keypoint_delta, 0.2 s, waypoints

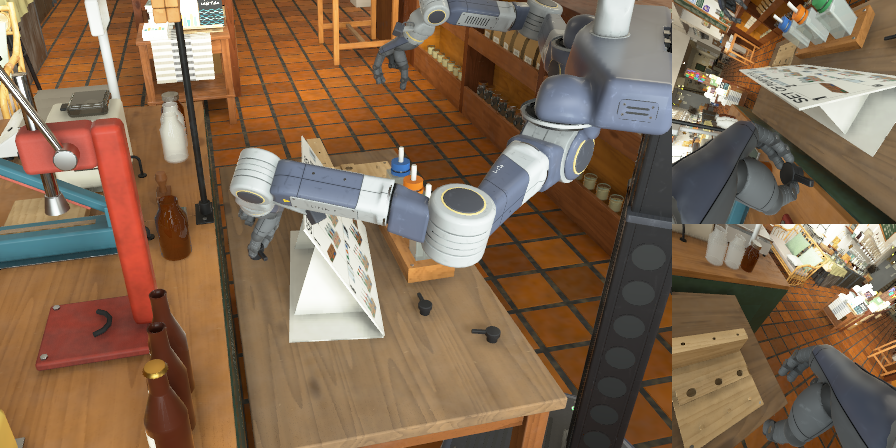R 138 566 1655, 0 100 0, -72 0 69, 59, tips 15 10 125, 24 84 125, 6 84 125, -10 40 66, -21 39 59. L -154 630 966, -33 94 8, -24 -1 -97, 22, tips 15 -28 124, 24 -64 125, 6 -65 125, -10 -42 56, -22 -42 51. Base. Camera 861, -1 52 85, 100 2 0

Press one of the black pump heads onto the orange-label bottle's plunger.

R500500500504499497497499503t500500500i500500500m500501500r500500500l501500499 L512448530503500509492499481t502484496i499508498m500507498r500498499l500500500 B500500500
